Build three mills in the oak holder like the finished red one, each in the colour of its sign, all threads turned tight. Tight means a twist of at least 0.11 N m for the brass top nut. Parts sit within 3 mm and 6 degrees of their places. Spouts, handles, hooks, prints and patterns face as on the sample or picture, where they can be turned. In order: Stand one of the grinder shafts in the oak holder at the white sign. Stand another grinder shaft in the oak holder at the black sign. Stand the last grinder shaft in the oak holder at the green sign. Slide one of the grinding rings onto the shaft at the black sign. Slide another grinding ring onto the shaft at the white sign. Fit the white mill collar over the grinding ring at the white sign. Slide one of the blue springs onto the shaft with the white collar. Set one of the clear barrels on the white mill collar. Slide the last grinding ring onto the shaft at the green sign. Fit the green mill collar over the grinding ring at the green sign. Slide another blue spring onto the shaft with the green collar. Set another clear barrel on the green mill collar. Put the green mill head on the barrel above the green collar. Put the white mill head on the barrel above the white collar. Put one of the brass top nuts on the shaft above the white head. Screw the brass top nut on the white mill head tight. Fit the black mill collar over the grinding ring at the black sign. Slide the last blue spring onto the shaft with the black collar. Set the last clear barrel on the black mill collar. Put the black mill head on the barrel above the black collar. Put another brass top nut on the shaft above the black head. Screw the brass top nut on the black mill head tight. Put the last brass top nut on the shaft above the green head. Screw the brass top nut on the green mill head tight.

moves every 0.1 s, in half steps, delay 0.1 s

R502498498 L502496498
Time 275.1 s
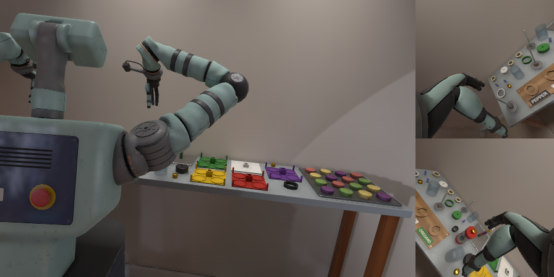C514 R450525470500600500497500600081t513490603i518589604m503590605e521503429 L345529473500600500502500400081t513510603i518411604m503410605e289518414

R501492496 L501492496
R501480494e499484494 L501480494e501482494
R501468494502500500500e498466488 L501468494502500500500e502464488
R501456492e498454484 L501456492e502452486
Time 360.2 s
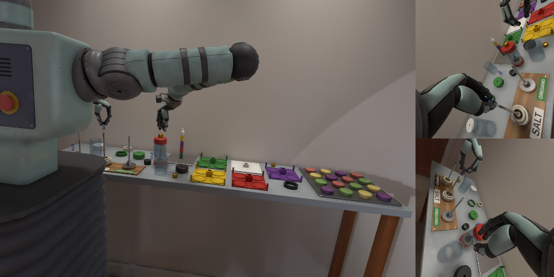C514 R460548479500600500445500583016t513525604i520554605m505554605e521486407 L397550488500600500440500420004t513470605i520453605m505452605e311489486

L501514496
L499516496
L497514496
L497514496
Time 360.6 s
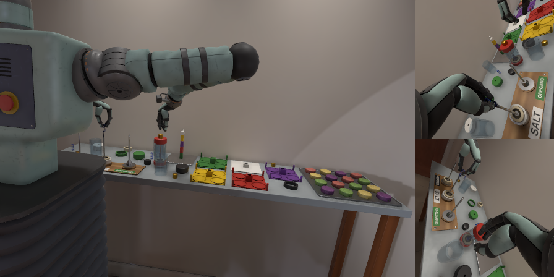C514 R461548479499600500445500583016t513525604i520554605m505554605e521486407 L397552488499600500440500420004t513470605i520453605m505452605e312491486

L498512498
L498506498
hold
L498498498
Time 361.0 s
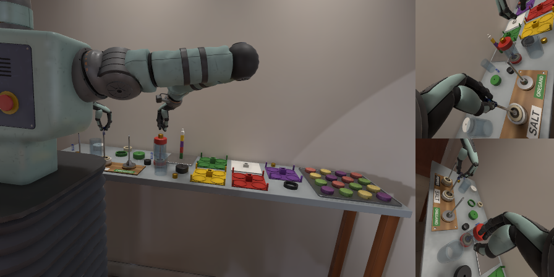C514 R460548479500600500445500583016t513525604i520554605m505554605e521486407 L397555488499600500440499420004t513470605i520453605m505452605e313493486

hold
L498500498
L496510499495500493500
L494524501488500483500
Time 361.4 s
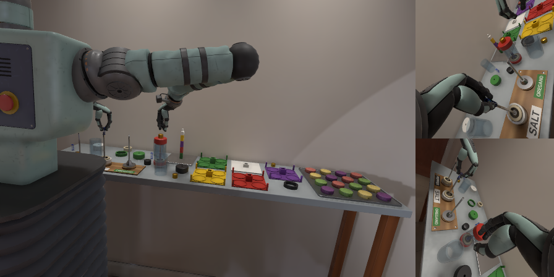C514 R460548479499600500445500583016t513525604i520554605m505554605e521486407 L397556488500600499440500420004t513470605i520453605m505452605e311495486

L492536501483500476500
L492542501480500472500
L492546501480498470500
L494548501480498470500
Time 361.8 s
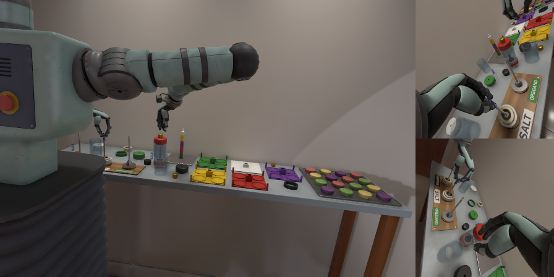C514 R460548479500600500445500583016t513525604i520554605m505554605e521486407 L397565488518597486440499420004t513470605i520453605m505452605e301508482

L496550501485500478500e471548478
L496550499492500487500
L498546498
L500538498498500498500t499494499
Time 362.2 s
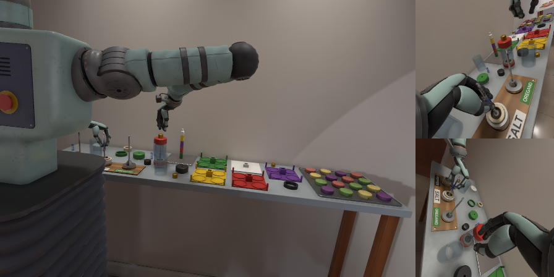C514 R460548479500600500445500583016t513525604i520554605m505554605e521485407 L397574488531592477441500420005t513470605i520453605m505452605e297515479

L500526498
L498518498t499496499i499502499m500502499
Lt500498499i500501500m500501500
Lt501500499i500499500m500499500
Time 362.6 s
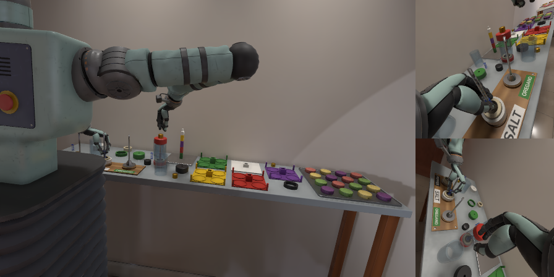C514 R460548479500600500445500583016t513525604i520554605m505554605e521486407 L397581488532592476440500420005t513470605i520453605m505452605e297521477

Lt501501500i500498500m500498500
Lt500502500i500498500m500498500
Lt500503500i500497500m500497500
Lt500506500i500494500m500494500
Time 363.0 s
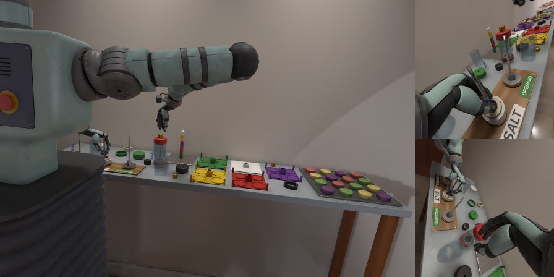C514 R460548479500600500445500583016t512525604i520554605m505554605e521486407 L397582488531592476441500420009t513472605i520451605m505450605e297521477

Lt500507500i500492500m500493500
Lt500505500
hold
hold
